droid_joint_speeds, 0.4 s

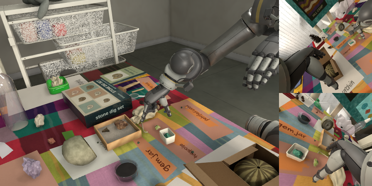R joints 75 35 -32 107 19 -92 50, 753 -223 49, 1 0 -100, 95 -31 1, 59, tips 13 -10 103, 13 87 105, 5 37 65, -9 33 60, -18 32 54. L joints 143 32 -85 132 69 -98 98, 597 24 234, 0 0 -100, -100 0 0, 81, tips 13 10 103, 18 -89 104, 3 -90 105, -11 -90 102, -24 -88 86. Torso joints 85. Camera 1080 311 475, -40 -79 -47, -86 50 -9

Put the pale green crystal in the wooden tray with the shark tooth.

[0.00, 0.00, 0.00, 0.00, 0.00, 0.00, 0.00, 0.36, 0.000, 0.018, 0.001, -0.002, -0.013, 0.003, 0.000, 0.000, -0.003, 0.000, 0.001, -0.008, 0.002, 0.000, -0.001, 0.00, 0.00, 0.00, 0.00, 0.00, 0.00, 0.00, 0.00, 0.000, 0.000, 0.000, 0.000, 0.000, 0.000, 0.000, 0.000, 0.000, 0.000, 0.000, 0.000, 0.000, 0.000, 0.000, 0.000]
